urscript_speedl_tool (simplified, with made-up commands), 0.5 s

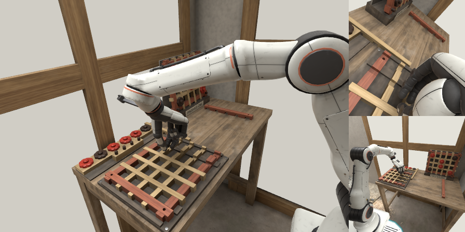R -54 442 646, -5 100 -6, 62 8 78, 8, tips 23 55 174, 33 84 176, 9 84 176, -14 57 91, -30 56 82. Base. Camera 524, -2 44 90, 100 6 0

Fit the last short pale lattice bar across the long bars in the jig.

speedl(in_tool([0.137, 0.181, -0.015, -0.07, 0.00, 0.02]), a=5)
rq_move(220)
set_thumb([-0.005, -0.040, 0.013])
set_index([0.003, 0.016, 0.006])
set_middle([0.003, 0.016, 0.008])
set_ring([0.001, -0.001, 0.008])
set_little([-0.002, 0.000, 0.009])
set_base([0.000, 0.000, 0.000])
